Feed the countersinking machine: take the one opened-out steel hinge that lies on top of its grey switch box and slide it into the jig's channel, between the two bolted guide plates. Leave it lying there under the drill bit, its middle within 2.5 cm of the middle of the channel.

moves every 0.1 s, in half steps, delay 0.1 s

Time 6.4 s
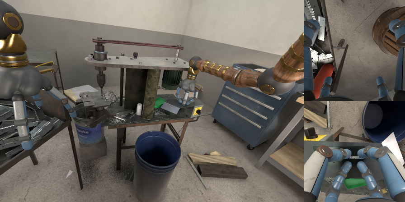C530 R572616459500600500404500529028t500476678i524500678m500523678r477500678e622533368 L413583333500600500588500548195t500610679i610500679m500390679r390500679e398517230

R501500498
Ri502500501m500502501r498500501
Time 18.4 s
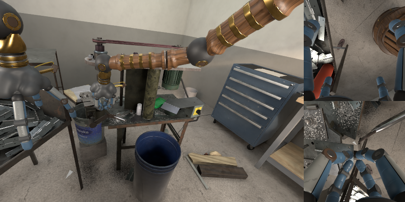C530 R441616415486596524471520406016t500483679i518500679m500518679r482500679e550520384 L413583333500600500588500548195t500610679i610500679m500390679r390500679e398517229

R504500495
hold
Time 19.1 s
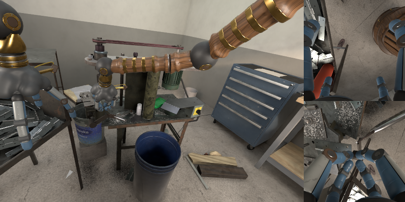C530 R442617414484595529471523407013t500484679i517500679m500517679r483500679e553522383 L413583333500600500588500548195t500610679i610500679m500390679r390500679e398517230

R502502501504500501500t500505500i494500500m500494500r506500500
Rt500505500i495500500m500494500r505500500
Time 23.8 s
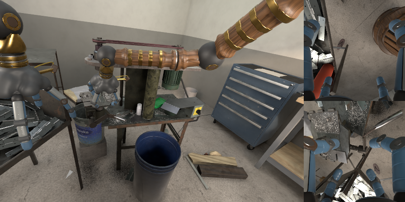C530 R443600411480591537469530410101t500440679i560500679m500561679r440500679e561522387 L413583333500600500588500548195t500610679i610500679m500390679r390500679e398517229

hold
hold
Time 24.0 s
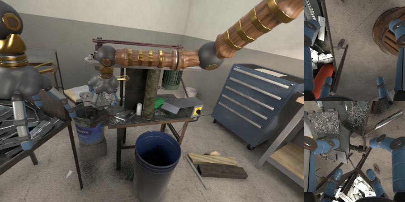C530 R443600411480591537469530410101t500440679i560500679m500561679r440500679e561522387 L413583333500600500588500548195t500610679i610500679m500390679r390500679e398517229

done
